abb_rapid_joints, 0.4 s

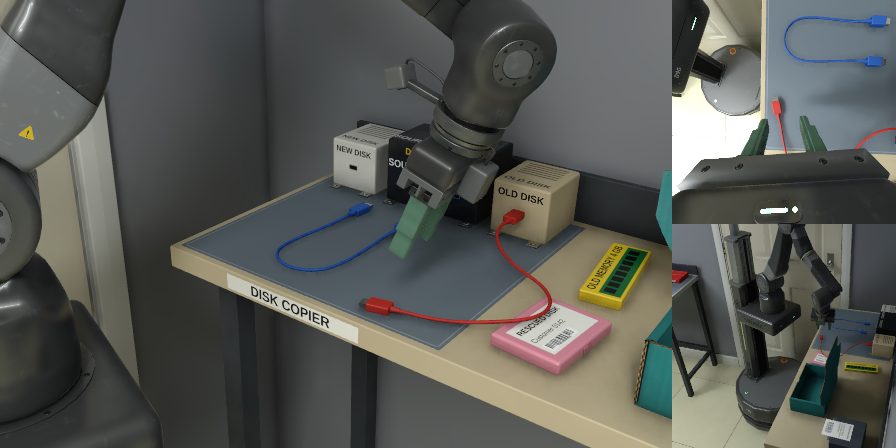R joints 11 37 89 17 69 -135, 472 -84 92, -17 32 -93, 90 43 -2, 44. Torso joints 464. Camera -3 -680 454, 49 77 -42, 85 -53 0
MoveAbsJ [11.5,36.9,88.9,17.3,68.6,-135.0], vmax, fine, tool0;
g_MoveTo 43.8;
Set_torso [464.3];

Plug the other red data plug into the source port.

MoveAbsJ [11.9,40.5,91.5,17.7,65.7,-144.5], vmax, fine, tool0;
